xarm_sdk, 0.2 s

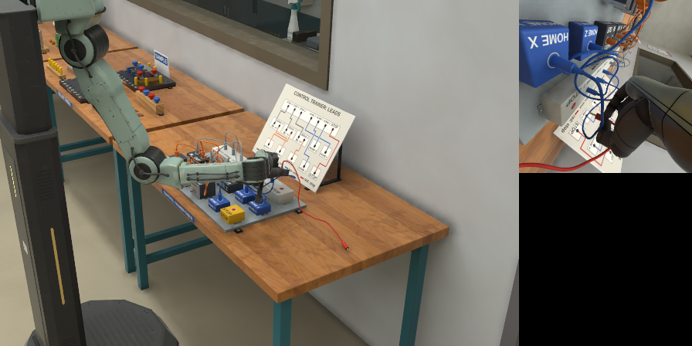R 650 -224 124, 94 4 -34, -6 100 -4, 0, tips 23 46 129, 24 70 131, 8 54 76, -13 52 68. Base. Camera -489 -1837 1078, 49 75 -44, 84 -54 1
arm.set_servo_cartesian([650.1, -223.7, 123.8, -172.9, 69.9, -169.8])
arm.set_gripper_position(0)
arm.move_thumb(23.3, 46.2, 128.8)
arm.move_index(24.4, 69.8, 131.2)
arm.move_middle(8.1, 53.8, 75.9)
arm.move_ring(-13.4, 52.3, 67.5)
base.move(0.0, 0.0, 0.0)

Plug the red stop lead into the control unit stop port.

arm.set_servo_cartesian([650.5, -224.0, 115.7, -175.0, 69.8, -171.8])
arm.set_gripper_position(4)
arm.move_thumb(23.4, 53.4, 125.4)
arm.move_index(26.1, 62.2, 127.2)
arm.move_middle(8.2, 53.8, 76.0)
arm.move_ring(-13.4, 52.3, 67.6)
base.move(-0.2, 0.0, 0.0)
